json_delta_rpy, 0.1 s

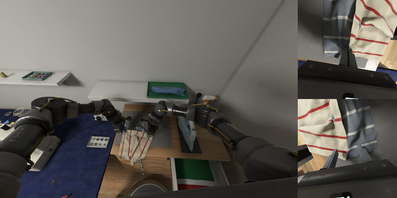R 489 -35 909, 5 22 -97, 99 -15 2, 60. L 517 146 909, -3 -22 -98, -99 15 0, 2. Base. Head -5 45. Camera 131 -7 1634, 70 -6 -71, -9 -100 0

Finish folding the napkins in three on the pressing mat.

{"right": {"position": {"x": 0.3, "y": -0.7, "z": -5.9}}, "left": {"grip": 0.03}}
